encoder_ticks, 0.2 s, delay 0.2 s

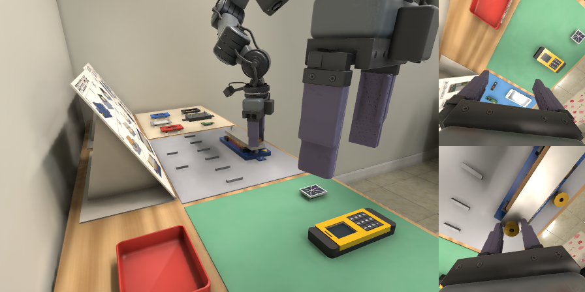R joints 26 25 -70 90 -69 -55 10, 295 -93 52, 0 -1 -100, -85 -53 0, 39. L joints 21 1 13 83 -5 -102 93, 549 327 216, 5 -3 -100, -98 -18 -4, 94. Torso joints 635. Base. Camera 776 464 311, -50 -79 -35, -83 55 -5
2340,2336,1255,3068,1267,1427,2162,39,2284,2062,2193,2994,1991,893,3101,94,635,0,0,2048

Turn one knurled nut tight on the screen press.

2441,2347,1108,3079,1305,1500,1722,39,2284,2061,2194,2995,1991,893,3101,94,635,0,0,2048
